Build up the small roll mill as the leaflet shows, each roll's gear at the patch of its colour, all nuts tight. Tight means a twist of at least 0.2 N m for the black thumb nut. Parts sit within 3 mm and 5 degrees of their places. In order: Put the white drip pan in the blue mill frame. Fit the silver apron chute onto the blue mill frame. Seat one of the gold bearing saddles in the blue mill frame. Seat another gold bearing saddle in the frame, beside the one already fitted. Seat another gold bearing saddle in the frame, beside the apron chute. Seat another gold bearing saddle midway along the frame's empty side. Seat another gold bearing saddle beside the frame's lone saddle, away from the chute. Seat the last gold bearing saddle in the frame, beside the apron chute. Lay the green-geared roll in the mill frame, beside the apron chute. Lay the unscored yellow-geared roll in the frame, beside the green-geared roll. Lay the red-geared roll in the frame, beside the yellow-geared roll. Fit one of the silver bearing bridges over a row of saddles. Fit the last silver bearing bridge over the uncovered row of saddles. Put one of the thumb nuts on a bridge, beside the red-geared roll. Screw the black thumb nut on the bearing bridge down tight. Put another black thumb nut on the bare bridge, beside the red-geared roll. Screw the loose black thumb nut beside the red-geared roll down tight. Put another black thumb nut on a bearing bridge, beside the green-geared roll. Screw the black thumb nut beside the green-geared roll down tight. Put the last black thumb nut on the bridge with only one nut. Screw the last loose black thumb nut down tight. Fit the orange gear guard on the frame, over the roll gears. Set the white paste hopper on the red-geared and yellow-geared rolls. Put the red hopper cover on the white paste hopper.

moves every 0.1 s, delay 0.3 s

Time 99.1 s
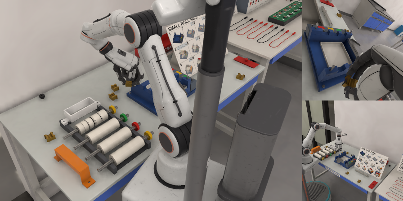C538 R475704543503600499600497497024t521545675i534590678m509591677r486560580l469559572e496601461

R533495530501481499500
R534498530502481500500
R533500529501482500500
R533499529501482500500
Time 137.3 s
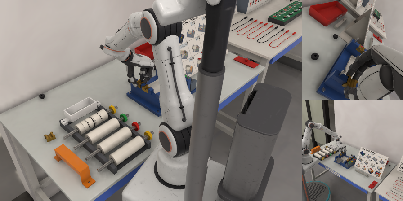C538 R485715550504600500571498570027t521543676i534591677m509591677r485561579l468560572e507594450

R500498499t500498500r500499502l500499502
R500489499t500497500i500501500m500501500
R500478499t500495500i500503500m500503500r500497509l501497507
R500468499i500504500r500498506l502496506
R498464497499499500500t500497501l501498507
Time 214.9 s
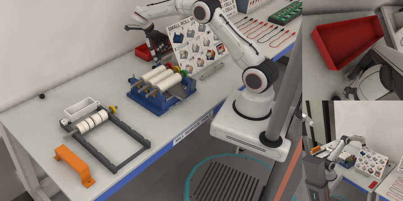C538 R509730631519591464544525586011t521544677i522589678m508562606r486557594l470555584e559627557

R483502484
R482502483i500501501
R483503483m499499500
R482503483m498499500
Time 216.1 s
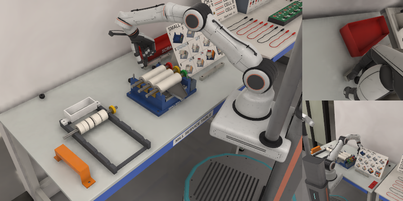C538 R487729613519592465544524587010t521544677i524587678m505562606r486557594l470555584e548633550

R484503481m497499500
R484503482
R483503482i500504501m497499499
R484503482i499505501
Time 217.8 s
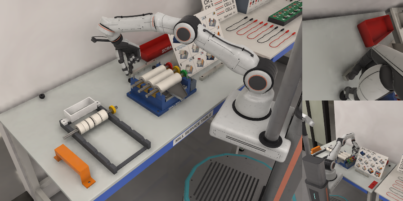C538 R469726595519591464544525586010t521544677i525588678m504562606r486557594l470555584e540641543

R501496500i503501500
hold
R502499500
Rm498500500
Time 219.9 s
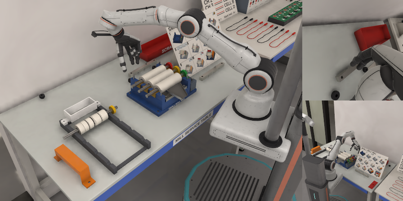C538 R471720598522593470529523593112t521501677i535633678m507635678r486557594l470555584e544631541

R508500506505483505500t500511500i499489500m501488500
R508500506504484505500t500509500i499488500m501488500
R508501507504484505500t500509500i500489500m500488500
R509501507503483506500t500509500i500488500m500488500
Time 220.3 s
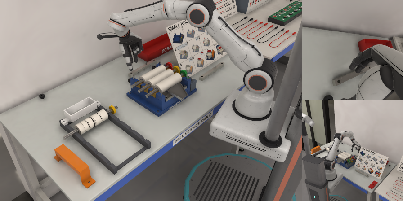C538 R474720601522596483502517598082t521516677i534619678m509620678r486557594l470555584e553618537

R509502506503483506500t500509500i500488500m500488500
R509501507503483506500t500509500i500487500m500488500
R509501507502483507500t500510500i500494500m500494500
R509501508501483507500t500509500i500495500m500495500
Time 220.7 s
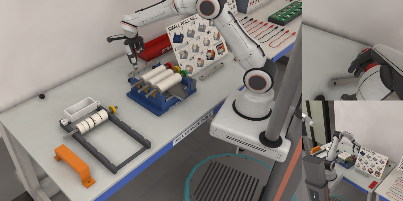C538 R477721605519598492476512596056t521527677i534603678m509604678r486557594l470555584e561610535

R510502508501484506500t500501499i500497499
R510502508501483507500t501508497i499492498m500492498r500500497l500501498
R509502507500483507500t500499500i500499500m500499500r501500500l500500501
R509501507500484506500t501510499i500496500m500497499r500500498l500500499
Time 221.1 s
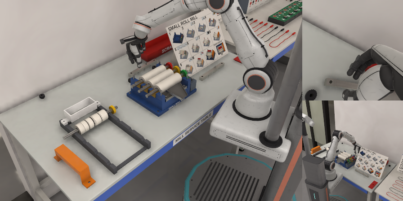C538 R480722608511599498451507587038t521537677i534595678m509596678r486557594l470555584e570604535

R508501507500487505500t501517497i499494499m500495498r500500496l500501497
R506500506499490504500t500500501i500502501m500501501r500500501l500500501
R504500505499493504500i500505501
R503500503r500500503l500500502
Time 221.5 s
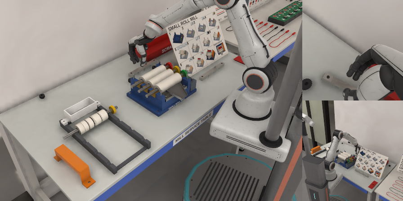C538 R483724611504600501431502572024t522545675i533589677m509592677r486557591l470556583e575601537

Rr500500501l501500501
R501499500500500500500
hold
hold
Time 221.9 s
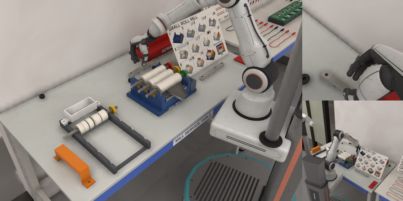C538 R484724612500600500427500568033t521539677i533594678m509594678r486557593l469556584e577601538

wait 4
R500505500
R499512500
R499517499
R500518499t500504500i500496500m500496500
R501515499t500504499i500498499m500498499
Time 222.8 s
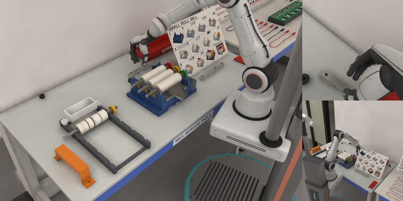C538 R483726613501600500426500568034t521539677i533594678m509594678r486557594l470555585e576602539

R501510500t501513497i500493498m500494498r499500497l500500497
R501505500500499501500t500502500i500498500m500499500r499500500l500500499
Rt501510498i500494499m500494499r500500498l500500498
R501499500500500500500t501517495i499491498m499491497r500501496l501501497
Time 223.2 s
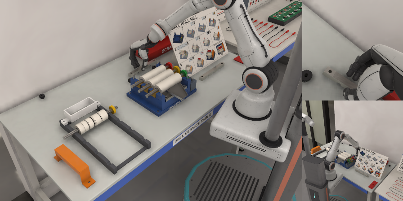C538 R483733612501600500426500568027t522543676i533591678m509591678r486557594l470555585e573605542

Rt502523492i498488496m499488495r500500496
Rt501513496i499492498m499493498r500500496l501501496
R501498500t500506498i500496499m500496499r500501496l501501497
Rt500501500i500498500m500499500r500501496l500501497
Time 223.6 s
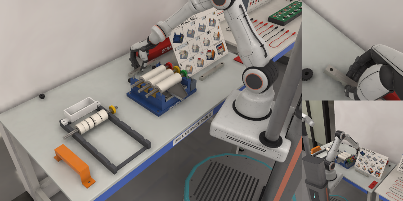C538 R483734612500600500426500567015t522550675i533587677m509587677r486557590l470556581e573605542

Rt501508498i499495499m500496498r500501496l500501497
Rt502519494i498490497m500491496r500501496l500501497
Rt502525491i498488496m500489495r500501496l500501497
Rt502525491i498486495m499488495l500501497
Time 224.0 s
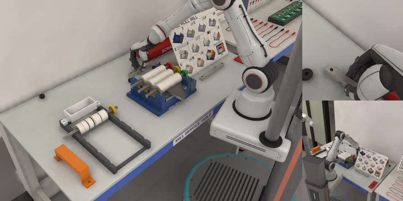C538 R483734612500600500426500567017t522549675i533587677m509587677r486558585l470558577e573605542

Rr499502498
Rr499502498
R500493500
R500484500
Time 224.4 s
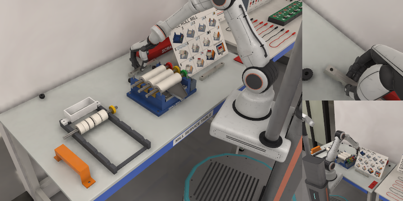C538 R483734612500600500426500567014t522550675i533586677m508586677r486559581l469559573e573605542

R500471499
R501460498500499500500
R502457494500496500500
R503461486500492500500
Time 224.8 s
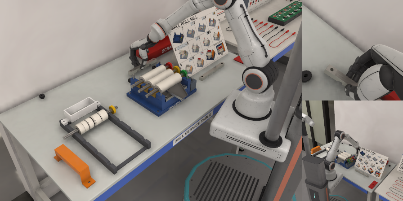C538 R483728612500600500426500567014t521550675i533586677m508586677r486560580l469559573e575603540

R505469477500487500500
R506473471500484500500
R508476468499482500500
R508477467499481500500
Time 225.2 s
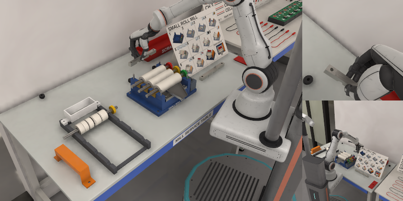C538 R484712607500600500419500558014t521550675i533586677m508586677r486560580l469559573e583597533

R507478468499481500500
R507479467499481500500
R508483467499482500500
R509488467498482500500
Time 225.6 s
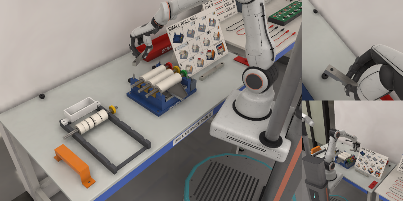C538 R487702593499600501406499534014t521550675i533586677m508586677r486560580l469559573e591592526

R508494467498481499500
R507497468499481499500
R508499467499481500500
R508499466499481500500
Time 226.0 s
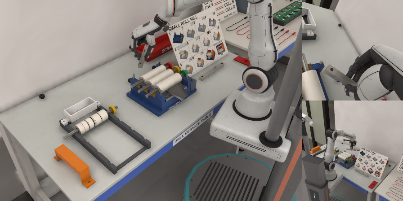C538 R490697579499600501400499507014t521550675i533586677m508586677r486560580l469559573e597590521

R508499467499482499500
R507499468498482499500
R508499468498481500500
R508500467499481500500
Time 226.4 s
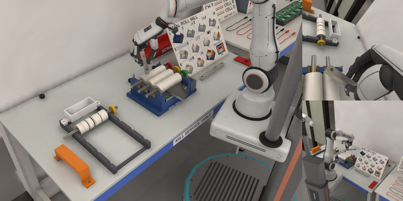C538 R493696564499600502402499479014t521550675i533586677m508586677r486560580l469559573e599589518

R508499466499482499500
R508499467499482499500
R507500469499482499500
R507502471499483499500
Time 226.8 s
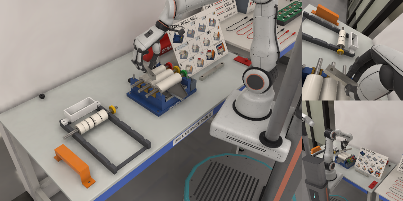C538 R496696550499600501412499453014t521550675i533586677m508586677r486560580l469559573e600589516

R506504476499486499500
R505506483499490500500
R504505490499494500500
R502502495
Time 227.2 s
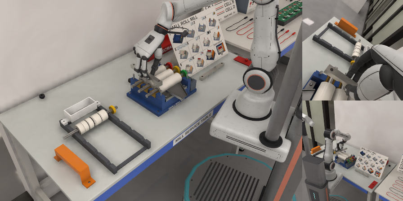C538 R498697538499600501426500433014t521550675i533586677m508586677r486560580l469559573e600589515

hold
R501499500
hold
hold
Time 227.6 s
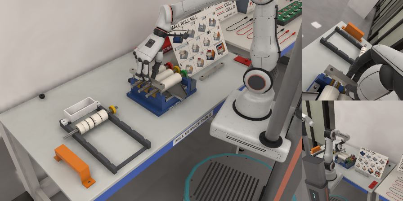C538 R499699535499600500430499429014t521550675i533586677m508586677r486560580l469559573e599589515

hold
R501500501
hold
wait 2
R503500500501500502500
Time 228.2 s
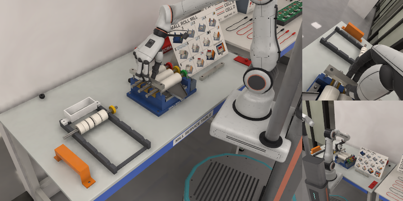C538 R499699535499600500430499429014t521550675i533586677m508586677r486560580l469559573e599589516

R504503501502501503500
R504505501
R502507500501500501500
R501507500
R501505500
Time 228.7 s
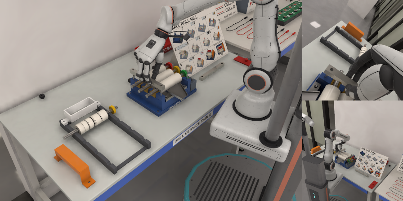C538 R500700536497600501429499429014t521550675i533586677m508586677r486560580l469559573e600589515

hold
hold
hold
R501502500
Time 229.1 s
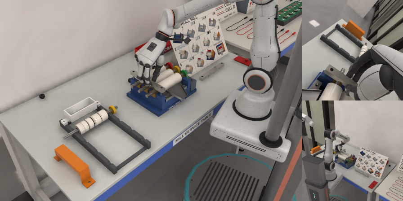C538 R500703536497600502429499429014t521550675i533586677m508586677r486560580l469559573e599589516

R501505501
R501507501
R501506500t502518494i499490497m500491496r500501499
R501503500t501506498i500497499m500497499
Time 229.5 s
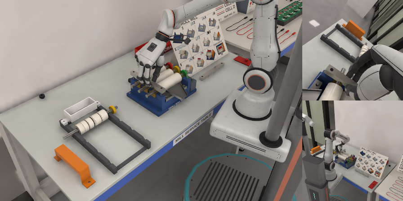C538 R500704536497600502429499429014t521550675i533586677m508586677r486560580l469559573e599589516

Rt500499500i500501500m500501500r500499500
Rt500499500i500501500m500501500r500499500
Rt500498500i500502500m500502500
Rt500497500i500502500m500502500
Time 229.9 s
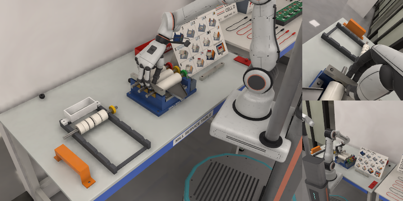C538 R500707536497600502429499429016t522550675i533586677m508587677r486561580l469559573e598589516

Rt500495500i500503500m500503500r500499502l500499502
Rt500495501r500500504
Rr500500504
Rr500499503l501500502
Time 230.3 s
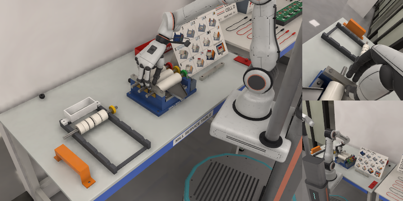C538 R500706536496600502429499429021t522547675i533589677m508589677r486560580l469559573e598589516

Rr500499502l501500502
hold
Rt500498500l500499501
R501498500t500496500i500502500m500503500r500500501l500499502
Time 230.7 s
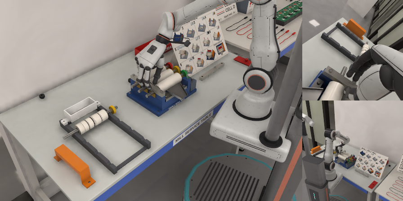C538 R500706536496600502429499429025t522544676i533590677m508591677r486558585l469558577e598589516

R502490501t500494500i500503500r500500503l501498504
R504482502499501500500t500496501r500501504l501499505
R509481507499504500500i500502501r500501504l501499505
R516484513499507501500r500500503l500500502
R524490520499512501500r500500503l500500502
R531495526499515501500r500499502l500500502
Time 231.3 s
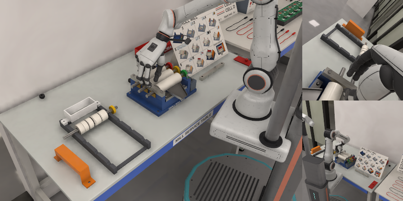C538 R501701537496600501428498430033t521539676i533593677m508593677r486559589l470556581e602588514

R536499530499516501500r500499502
R537500531499517500500
R538500531499518500500r500499501l501500500
R538499531499518500500
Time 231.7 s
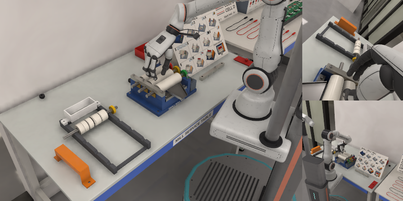C538 R512698546494600500417495445034t521538677i533594678m508594677r486558592l469556584e612587508

R538500531499518501500
R538501532500518501500
R538502532500518500500
R537504531500518500500
